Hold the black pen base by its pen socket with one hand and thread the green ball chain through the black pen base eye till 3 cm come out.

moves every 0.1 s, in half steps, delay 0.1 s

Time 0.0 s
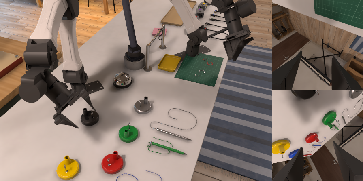C541 R456652387564572472572458555075 L599654472522566428555553565075

hold
L494498498500504500500
L482494493502508498500
L461486483504518494500
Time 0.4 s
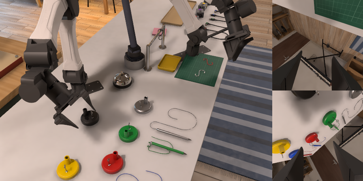C541 R456652387564572472572458555075 L598654472521566428556552564075

L438478470505530490500
R506498500502500502500 L417472458507542486500
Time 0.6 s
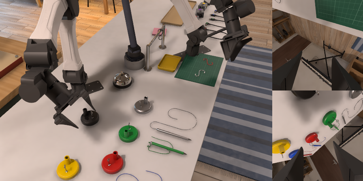C541 R456652387564572472572458555075 L592653469516567427563550560075

R516496501504498504500 L401470453507548484493
R538490501507496509500 L391470452507550482500
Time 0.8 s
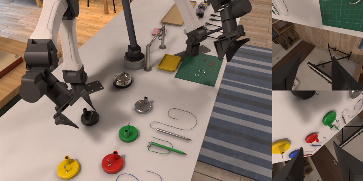C541 R457652388563573473572458555075 L583650465508568427574545550068

R562486500513494513496 L387474452505550482491
R586484502517494519500 L385480454505548482500
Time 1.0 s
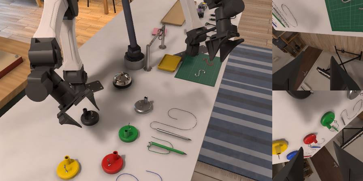C541 R463651388561576477572458555071 L573647460500569427584539538059

R602484503520494524483 L383484456505546484492
R612488504518492527500 L381486457503546484500
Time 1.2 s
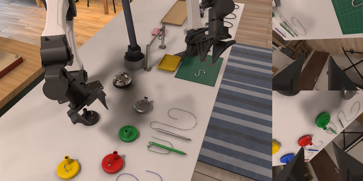C541 R472649388556581483574460554054 L562646455493570429591534525051

R614492502516492529483 L380486461499544484493
R614500502512492531500 L378488465497544484500
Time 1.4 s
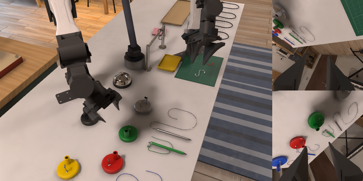C541 R483648388549587488576464554037 L551645452487571431595529512044

R614508500510494531483 L376492467497544486492
R612520498506494530500 L374500467497542486500
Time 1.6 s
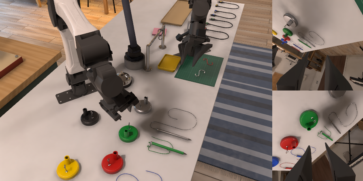C541 R494649388540591492578470555020 L539644448480571433597525498036

R611532494502492530496 L374506471497540486494
R607546494498492530500 L371510479495540486500
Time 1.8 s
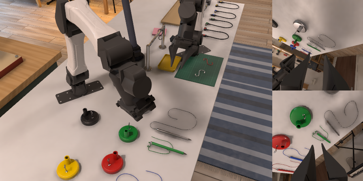C541 R504651387532595493579478557016 L528645445475572435597520485030

R603558493496494530500 L371512485493540487500
R585566494492494528500 L370514493493540487500
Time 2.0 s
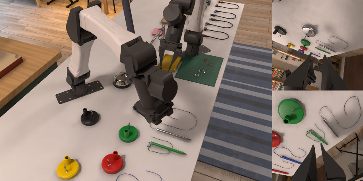C541 R514656386523597492580486559016 L516646444470572437595516472030

R567572493490494523500 L372516499493540487500
R542566495493494518500 L371520503493540487500
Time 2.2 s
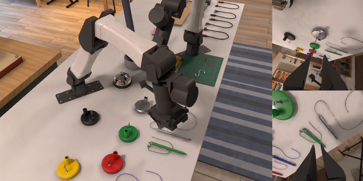C541 R521663385516598489579494560016 L504647443465572440591511460030

R524552500495496512500 L375526507491538489500
R512532501 L385534510491536489500
